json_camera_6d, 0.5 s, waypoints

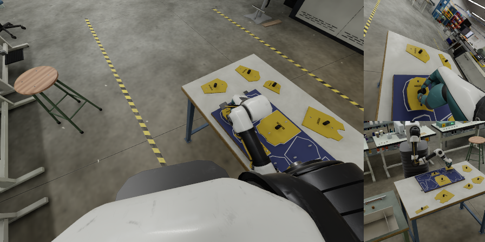R 245 -46 691, 2 46 89, 9 -88 46, 5, tips 16 32 124, 16 59 126, 7 45 62, -10 43 56, -22 42 51. Base. Camera 1489, 0 -49 -87
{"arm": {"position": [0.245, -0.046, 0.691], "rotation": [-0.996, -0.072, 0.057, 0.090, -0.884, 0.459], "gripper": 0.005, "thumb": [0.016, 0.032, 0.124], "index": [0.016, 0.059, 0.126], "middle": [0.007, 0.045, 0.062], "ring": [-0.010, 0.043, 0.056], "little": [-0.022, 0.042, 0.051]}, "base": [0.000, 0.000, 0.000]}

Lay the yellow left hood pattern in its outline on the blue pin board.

{"arm": {"position": [0.245, -0.045, 0.693], "rotation": [-0.996, -0.072, 0.057, 0.090, -0.883, 0.460], "gripper": 0.000, "thumb": [0.017, 0.040, 0.122], "index": [0.017, 0.050, 0.123], "middle": [0.007, 0.045, 0.062], "ring": [-0.011, 0.044, 0.055], "little": [-0.021, 0.042, 0.051]}, "base": [0.000, 0.000, 0.000]}
